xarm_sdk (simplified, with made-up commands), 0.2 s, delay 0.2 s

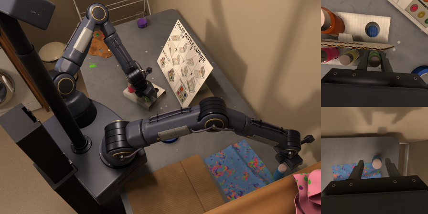R 520 -657 132, 25 -8 -97, -34 -94 -1, 57. L 414 70 67, 26 3 -96, 11 -99 0, 30. Base. Camera -164 -715 1250, 39 46 -80, 70 -71 -8
right.set_servo_cartesian([520.3, -657.3, 132.1, -179.6, -15.0, -20.0])
right.set_gripper_position(441)
left.set_servo_cartesian([413.9, 70.2, 66.9, -179.8, -15.2, 6.0])
left.set_gripper_position(230)
base.move(0.0, 0.0, 0.0)

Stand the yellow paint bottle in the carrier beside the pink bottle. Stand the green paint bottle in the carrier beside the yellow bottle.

right.set_servo_cartesian([512.7, -659.8, 105.3, -179.6, -15.0, -20.0])
left.set_servo_cartesian([413.5, 70.2, 67.1, -179.8, -15.2, 6.0])
left.set_gripper_position(354)
base.move(-0.1, 0.1, 0.0)
